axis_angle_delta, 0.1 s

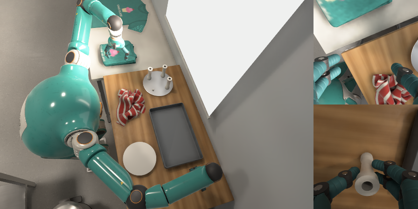R 570 -477 72, 1 1 -100, -16 99 1, 19, tips 0 -18 145, 12 18 146, -12 17 147. L 309 271 169, -1 1 -100, 91 -41 -1, 83, tips 0 51 146, 12 -49 147, -12 -50 147. Base. Camera 245 -532 1059, 21 44 -87, 96 -24 11

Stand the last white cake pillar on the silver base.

right position: 0.0 0.0 0.0; gripper: 0.0; thumb: 0.0 0.8 -0.3; index: 0.0 -0.6 -0.2; middle: 0.0 -0.6 -0.2
left gripper: 8.4; thumb: 0.0 0.0 0.0; index: 0.0 0.0 0.0; middle: 0.0 0.0 0.0
base: 0.0 0.0 0.0
